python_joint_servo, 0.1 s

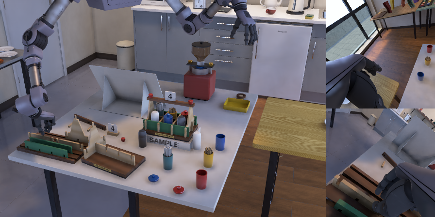R joints -21 43 64 78 -82 -148, 89 -529 84, 0 0 -100, -44 90 0, 14, tips 15 32 124, 22 61 125, 5 61 125, -11 40 66, -27 38 60. L joints 31 21 103 34 -100 5, 573 328 477, -9 -16 -98, -98 16 7, 96, tips 15 12 123, 26 -105 124, 5 -106 125, -16 -106 122, -40 -102 103. Torso joints 678. Base. Camera 1624 -1128 966, -67 60 -44, 67 74 -1
right.servo_j([-0.360, 0.747, 1.117, 1.353, -1.429, -2.589])
right.gripper.move(0.014)
right.move_thumb(0.015, 0.032, 0.124)
right.move_index(0.022, 0.061, 0.125)
right.move_middle(0.005, 0.061, 0.125)
right.move_ring(-0.011, 0.040, 0.066)
right.move_little(-0.027, 0.038, 0.060)
left.servo_j([0.542, 0.358, 1.800, 0.592, -1.742, 0.087])
left.gripper.move(0.096)
left.move_thumb(0.015, 0.012, 0.123)
left.move_index(0.026, -0.105, 0.124)
left.move_middle(0.005, -0.106, 0.125)
left.move_ring(-0.016, -0.106, 0.122)
left.move_little(-0.040, -0.102, 0.103)
torso.move(0.678)
base.move(0.000, 0.000, 0.000)

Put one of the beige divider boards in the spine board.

right.servo_j([-0.288, 0.705, 1.009, 1.301, -1.436, -2.646])
right.gripper.move(0.013)
right.move_ring(-0.011, 0.039, 0.066)
